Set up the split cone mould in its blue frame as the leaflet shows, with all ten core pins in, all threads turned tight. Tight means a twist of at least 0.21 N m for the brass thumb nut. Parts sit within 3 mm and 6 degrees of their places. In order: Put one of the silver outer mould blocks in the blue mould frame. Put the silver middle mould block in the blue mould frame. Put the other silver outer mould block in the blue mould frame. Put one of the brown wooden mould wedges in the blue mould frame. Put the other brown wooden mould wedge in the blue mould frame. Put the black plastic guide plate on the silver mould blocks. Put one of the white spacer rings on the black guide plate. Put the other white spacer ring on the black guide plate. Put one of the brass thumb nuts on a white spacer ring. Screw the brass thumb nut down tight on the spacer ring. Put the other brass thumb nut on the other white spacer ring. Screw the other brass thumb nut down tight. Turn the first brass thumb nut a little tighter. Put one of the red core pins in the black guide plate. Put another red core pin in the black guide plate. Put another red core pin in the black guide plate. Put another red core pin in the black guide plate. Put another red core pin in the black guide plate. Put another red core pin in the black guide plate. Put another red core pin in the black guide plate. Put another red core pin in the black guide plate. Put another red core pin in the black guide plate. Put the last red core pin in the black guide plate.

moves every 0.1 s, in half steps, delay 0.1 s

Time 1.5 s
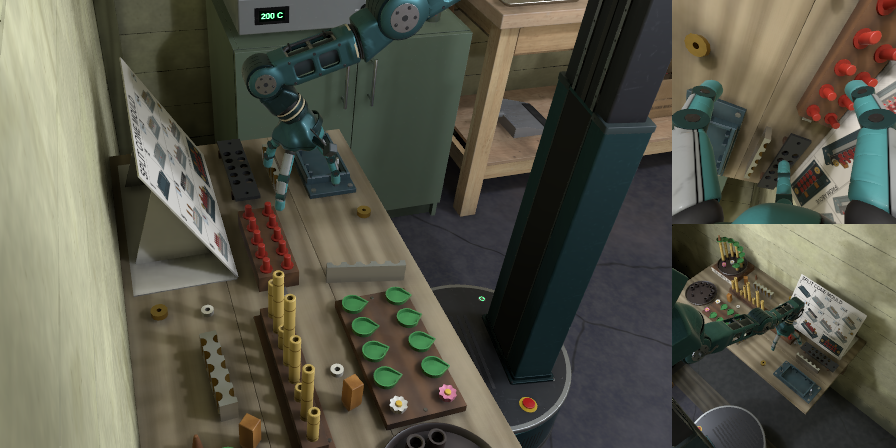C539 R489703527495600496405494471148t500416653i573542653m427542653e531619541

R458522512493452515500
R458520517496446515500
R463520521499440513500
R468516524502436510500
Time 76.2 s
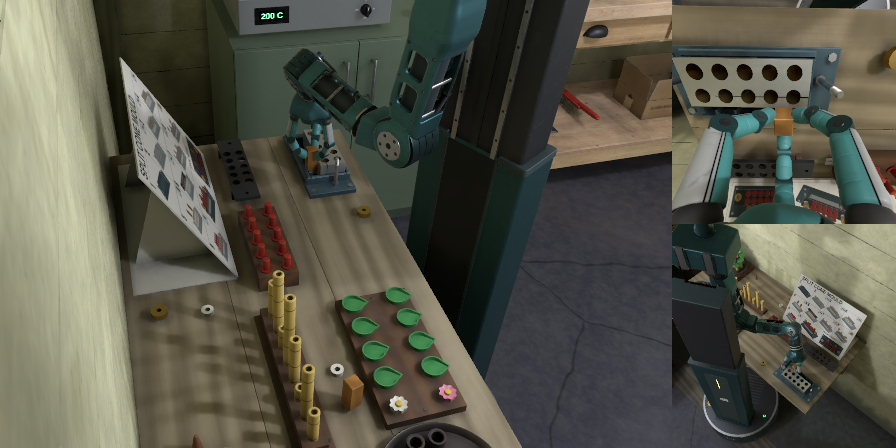C539 R499710565503600501480501402021t500480652i516509652m484509652e541657501

Ri489488493m508492495
R501502502t500512495i489488493m508492496
Ri489488493m508492496
Ri489488493m508492496
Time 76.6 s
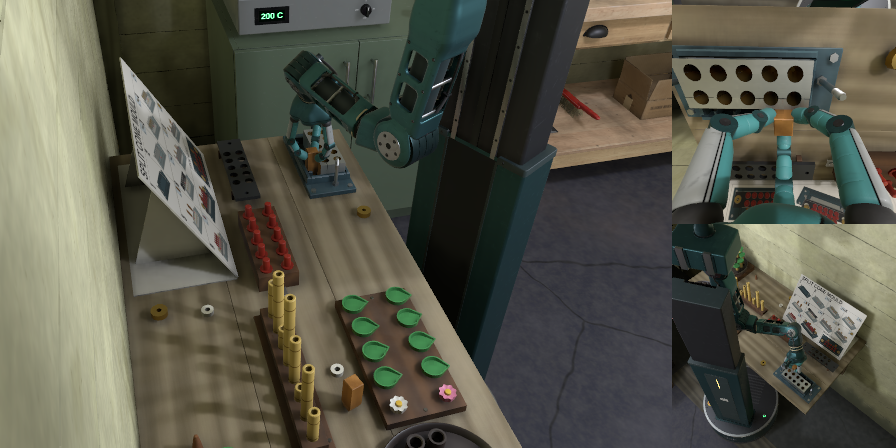C539 R499711565503600501480501402021t500480652i516509652m484509652e541657501

Ri489488493m508492495
Ri489488493m508492495
R501504502i490488493m508492495
Rt500512494i490488493m508492495
Ri490488493m507492496
Ri490488493m507492495
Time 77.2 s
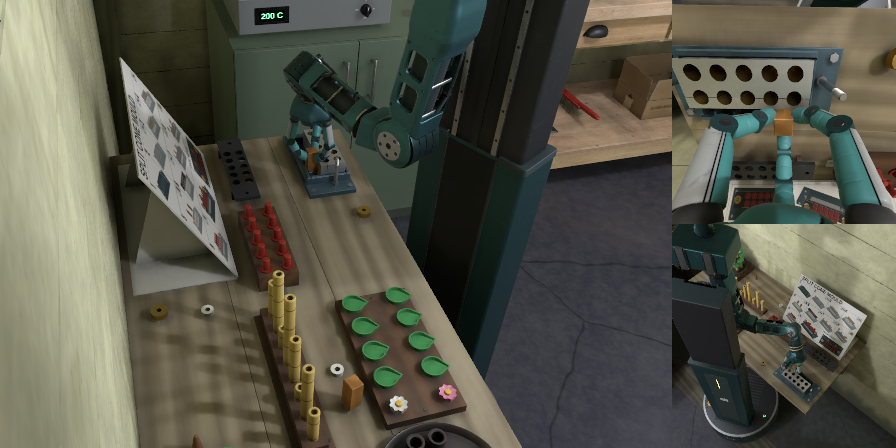C539 R499711565503600501480501402021t500480652i516509652m484509652e541657501

Rt500511495i489488493m507492496
Rt500508496i492491495m506494497
Rt500503499i497497499m502498499
Rt500499500i501500500m499500500
Rt500499500i501501500m499501500
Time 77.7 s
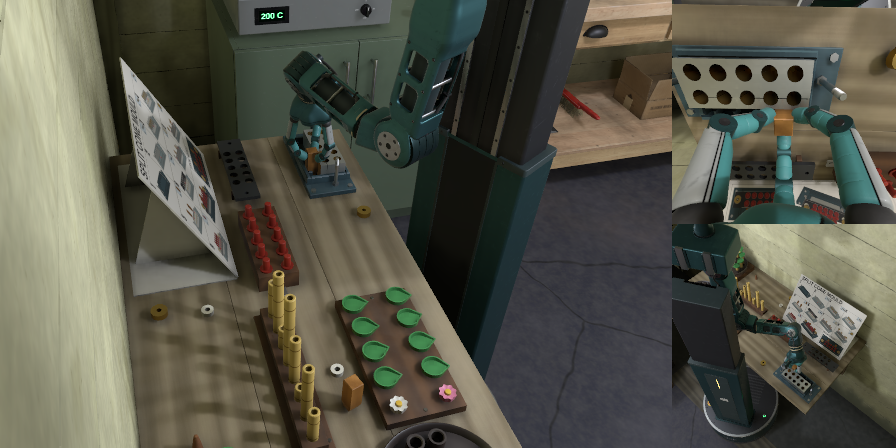C539 R499711565503600501480501402023t500479652i517510653m484509652e541657501

Rt500499500i501501500m498501500
Rt500498500i502501500m498501500
Rt500496500i503502500m497502500
hold
R503502501t500499500i502501500m497502500
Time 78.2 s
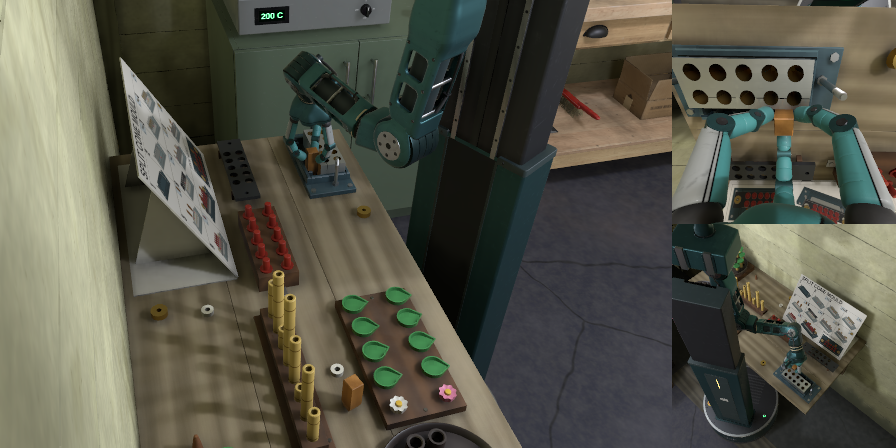C539 R498711565503600501480501402030t500476652i520512653m481511652e541657501

hold
Rt500500501i501501500m498501500
R501502502t500499500
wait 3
R501482502t500497500i503502499m497502500
